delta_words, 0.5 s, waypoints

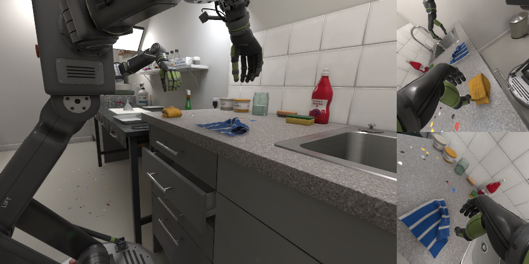R 134 -31 658, 1 100 0, 62 -1 79, 38, tips 15 20 124, 21 74 125, 4 73 126, -12 74 122, -28 76 109. L -145 12 971, 7 99 -9, -61 11 79, 38, tips 15 -20 124, 21 -73 125, 4 -73 125, -12 -74 121, -28 -76 109. Base. Camera 1052, 0 22 97, 100 -2 0

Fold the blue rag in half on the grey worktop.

R right 0 tipaway 0 close 1t500499500i500500501m500499500r500500500l500500500 L right 1 up 10 tipaway 4 ccw 4 tipleft 3 open 1t500500500i500499500m500500500r500500500l500500500 B500500500
